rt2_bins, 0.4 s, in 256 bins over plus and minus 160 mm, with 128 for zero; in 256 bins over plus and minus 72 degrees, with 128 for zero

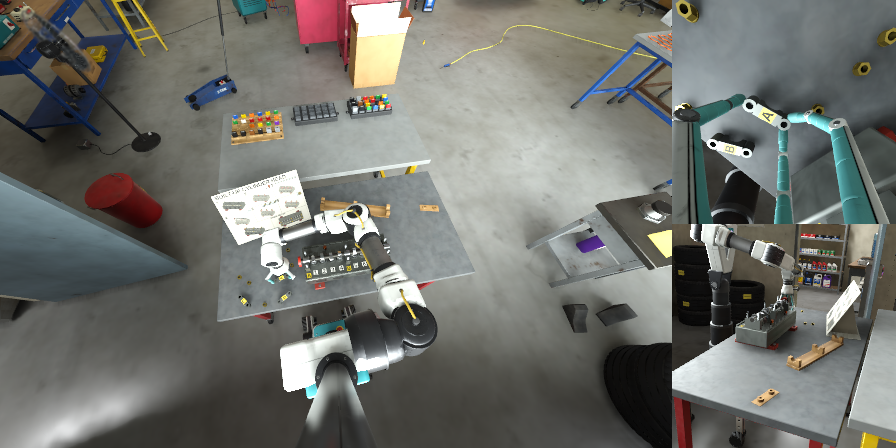R 381 159 29, 0 0 -100, 29 -96 0, 54, tips 0 -71 200, 10 7 201, -15 7 202. Base. Camera 45 -17 1139, 45 -10 -89, -23 -97 0

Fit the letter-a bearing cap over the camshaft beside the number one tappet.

0 126 114 195 128 128 98 197 128 128 128 128 128 128 128 128 128 128 128 128
